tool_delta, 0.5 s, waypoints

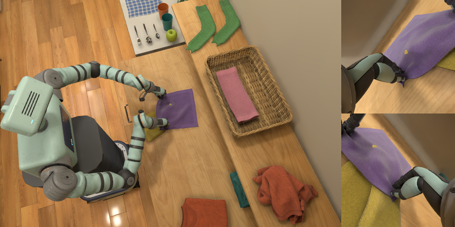R -87 1308 459, 3 100 1, 98 -4 22, 3, tips 12 27 105, 18 43 106, 4 43 106. L -102 1315 644, 4 100 1, -100 4 -8, 0, tips 12 -31 106, 18 -43 106, 1 -42 105. Base. Camera 2130, -3 93 38, 100 4 0

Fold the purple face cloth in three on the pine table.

R496503486494500495497t504529487i498482491m500490494 L500505485506501497500t504469486i497519491m503509495 B500500500
